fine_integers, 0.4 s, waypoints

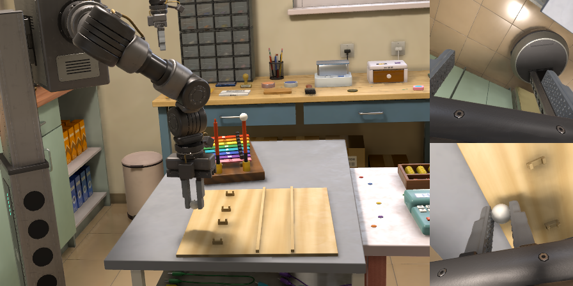R 178 -598 876, 1 -1 -100, 72 -69 1, 21. L 497 308 1156, 0 0 -100, -34 -94 0, 110. Base. Camera -386 -1871 1413, 43 86 -27, 89 -46 -7
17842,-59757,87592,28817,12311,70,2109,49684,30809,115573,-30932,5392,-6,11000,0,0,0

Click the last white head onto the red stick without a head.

29363,-49158,94712,28838,12337,32,1193,49762,30780,115561,-30938,5397,1,11000,-8,-1,-4
